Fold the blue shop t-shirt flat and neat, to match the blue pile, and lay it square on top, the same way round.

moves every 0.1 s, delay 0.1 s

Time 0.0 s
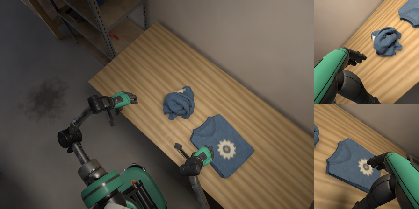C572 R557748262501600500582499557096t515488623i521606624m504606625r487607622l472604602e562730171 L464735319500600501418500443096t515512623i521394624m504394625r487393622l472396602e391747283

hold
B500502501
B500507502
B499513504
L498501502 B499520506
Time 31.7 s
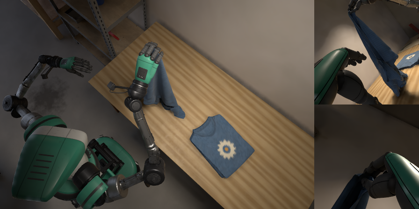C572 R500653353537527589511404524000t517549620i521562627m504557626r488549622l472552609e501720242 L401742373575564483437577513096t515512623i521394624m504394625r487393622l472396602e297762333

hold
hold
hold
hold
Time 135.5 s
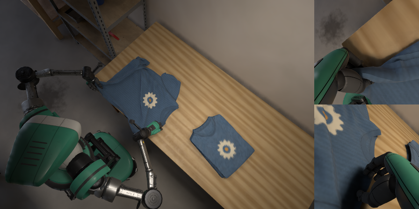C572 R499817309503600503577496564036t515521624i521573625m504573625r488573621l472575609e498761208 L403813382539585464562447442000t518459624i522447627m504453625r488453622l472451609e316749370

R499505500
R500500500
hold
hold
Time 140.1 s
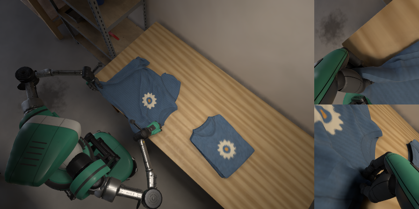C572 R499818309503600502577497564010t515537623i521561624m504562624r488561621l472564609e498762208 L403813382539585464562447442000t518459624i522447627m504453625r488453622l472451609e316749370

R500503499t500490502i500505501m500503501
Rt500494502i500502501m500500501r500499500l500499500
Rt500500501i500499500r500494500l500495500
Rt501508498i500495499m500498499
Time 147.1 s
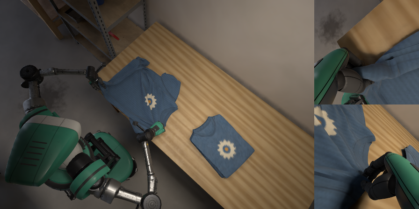C572 R506811307504600504573494568000t516544622i520559625m504558625r488552621l472555609e497758203 L410810381539585464562447442000t518459624i522447627m504453625r488453622l472451609e322749372

R518498492501497499500 L520501495
R519499491 L521501495
R520499491501498499500 L522502495
R519499491501497499500 L522502495
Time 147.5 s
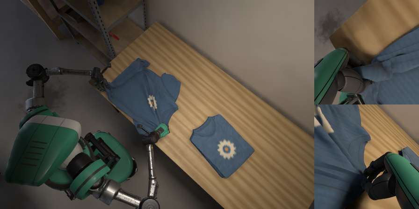C572 R513810304505600505570493571000t516544622i520559625m504558625r488552621l472555609e495756199 L419811379539585464562447442000t518459624i522447627m504453625r488453622l472451609e330749375

R517499491 L520503495
R514499493500498500500 L516502496
R510500495 L511502497
R505500498 L506501498
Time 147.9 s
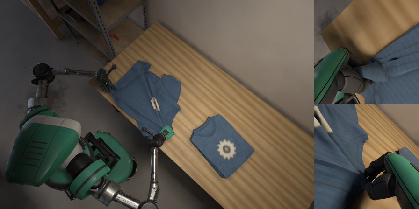C572 R520810301505600506567492573000t516544622i520559625m504558625r488552621l472555609e494754195 L426812378539585464562447442000t518459624i522447627m504453625r488453622l472451609e338750376

R502500499
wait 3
Lt504456472i495531484
Lt502470484i497519491m500502497r499493501l498493502
Lt498500497i499496498m499483501r499482501l498482502
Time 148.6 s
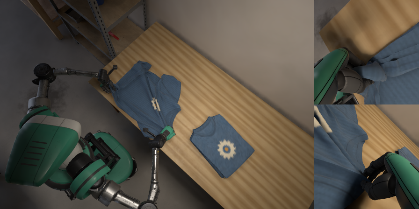C572 R521810301505600506567492573000t516544622i520559625m504558625r488552621l472555609e493754195 L427812377539585464562447442000t518459624i522447627m504453625r488453622l472451609e339751376

Lt497522500i499479499m500470502r500471501l500475501
Lt497527501i499478500m500474501r500480500l502478499
Lt499524501i499480499m500485499r501491499
Lt500509500m500496499r501496499l501494499
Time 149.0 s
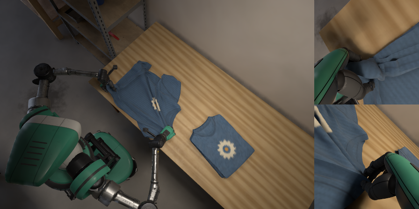C572 R521810301505600506567492573000t516544622i520559625m504558625r488552621l472555609e493754195 L427812377539585464562447442031t515475624i521431626m504427626r487427623l471427610e339751376

Li500494499
hold
hold
Li500499500
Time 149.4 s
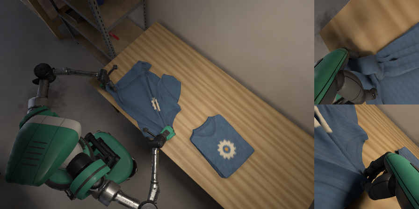C572 R521810301505600506567492573000t516544622i520559625m504558625r488552621l472555609e493754195 L427812377539585464562447442047t515484624i521421625m504423625r488423622l472421609e339751376

hold
Li500500501
Li501500501
Li501501501
hold
L499500501
L496500503501501501500
L492501507502501502500e496496500
L488501512502502503500e492495499
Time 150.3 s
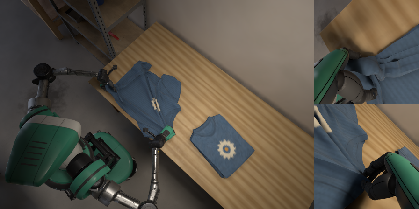C572 R521810301505600506567492573000t516544622i520559625m504558625r488552621l472555609e493754195 L426812378538585465562448441046t515484624i521423626m504423625r488423622l472421609e339751376

L483500516503503503500i499500500e491496499
L479499519504505504500
L476500521505505505500
L476498522506508506500
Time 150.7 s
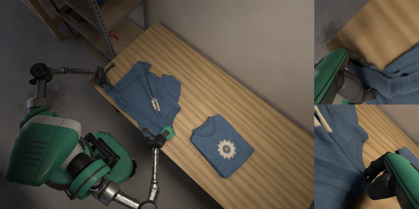C572 R521810301505600506567492573000t516544622i520559625m504558625r488552621l472555609e494754195 L419813385532589467561454436046t515484624i521423626m504423625r488423622l472421609e335749376

L475498523507510506500
L474495522507512505500
L474493521507513505500
L477492517508513505500
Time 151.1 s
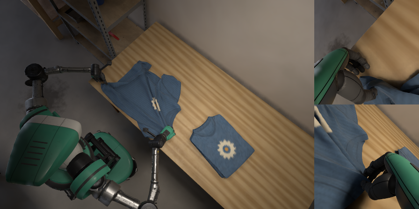C572 R521810301505600506567492573000t516544622i520559625m504558625r488552621l472555609e493754195 L408811394521594472554465424046t515484624i521423626m504423625r488423622l472421609e329748375

L482492512508514505500
L488490507507514503500
L492488503506515502500
L494487501506515501500
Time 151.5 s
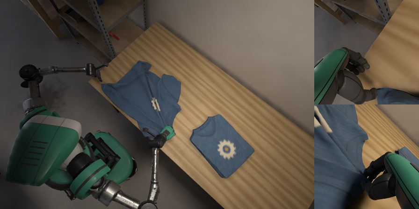C572 R521810301505600506567492573000t516544622i520559625m504558625r488552621l472555609e493754195 L401808399510597479540476411046t515484624i521423626m504423625r488423622l472421609e322747372

L494486500506515501500e486494494
L494484500506515500500
L494482499506515500500
L495483498505515500500
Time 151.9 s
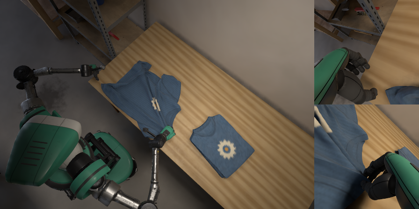C572 R521810301505600506567492573000t516544622i520559625m504558625r488552621l472555609e493754195 L398802400505599486519485403046t515484624i521423626m504423625r488423622l472421609e316746370

L495482498505515501500
L495482498506515501500
L496482498506515500500
L497484497505515500500
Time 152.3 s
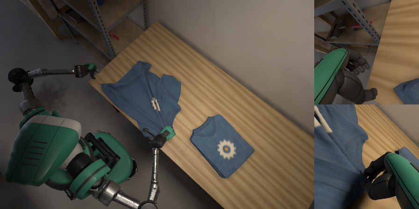C572 R521810301505600506567492573000t516544622i520559625m504558625r488552621l472555609e493754195 L396795399502600493498493400046t515484624i521423626m504423625r488423622l472421609e310745366

L497485497505515501500
L497486497504515501500
L498488497503516500500
L500489495501516499500
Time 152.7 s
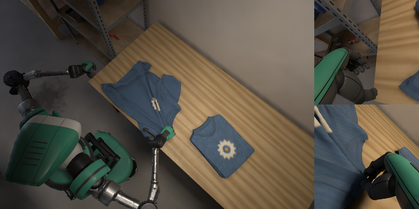C572 R521810301505600506567492573000t516544622i520559625m504558625r488552621l472555609e493754195 L395789398500600499477499403046t515484624i521423626m504423625r488423622l472421609e304746363

L501489494500516499500
L502489493500516500500
L503490493500516500500
L504491493500514499500
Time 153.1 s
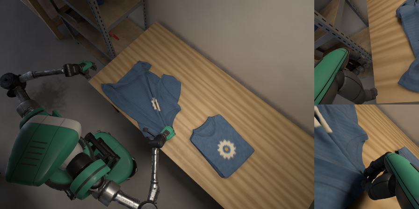C572 R521810301505600506567492573000t516544622i520559625m504558625r488552621l472555609e493754195 L395785396500600500455500411046t515484624i521423626m504423625r488423622l472421609e300746359

L503493494500512499500
L502495495500510500500
L502496496500507500500
hold
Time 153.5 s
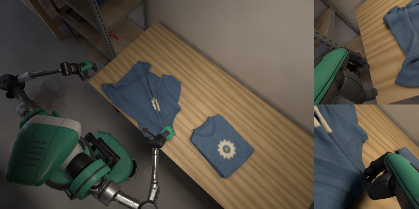C572 R521810301505600506567492573000t516544622i520559625m504558625r488552621l472555609e493754195 L396782394500600501441500420046t515484624i521423626m504423625r488423622l472421609e298746358

hold
hold
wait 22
L502503498500501500500t500499500i500501500
L505508496t500498500i500502500m500501500r500501499l500501500
